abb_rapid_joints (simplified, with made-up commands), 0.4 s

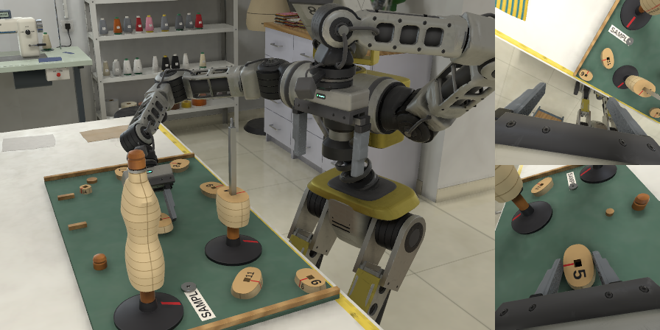R joints 76 60 -90 101 -63 42 -52, 479 -152 33, 21 71 -67, 96 -28 0, 54. L joints -31 135 49 92 128 -96 34, 419 274 287, 0 0 -100, 0 -100 0, 110. Torso joints 378. Base. Camera 1074 810 613, -62 -69 -38, -74 67 0
T_ROB_R: MoveAbsJ [75.9,60.3,-90.4,100.6,-62.8,41.9,-52.1], v10, fine, tool0;
T_ROB_R: g_MoveTo 53.9;
T_ROB_L: MoveAbsJ [-30.8,134.9,49.2,92.2,127.8,-95.9,34.4], v10, fine, tool0;
T_ROB_L: g_MoveTo 110.0;
Set_torso [378.0];
Set_base [0.0,0.0,0.0];

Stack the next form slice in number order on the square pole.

T_ROB_R: MoveAbsJ [83.9,61.7,-88.4,107.5,-65.5,46.5,-40.0], v200, fine, tool0;
T_ROB_R: g_MoveTo 50.4;
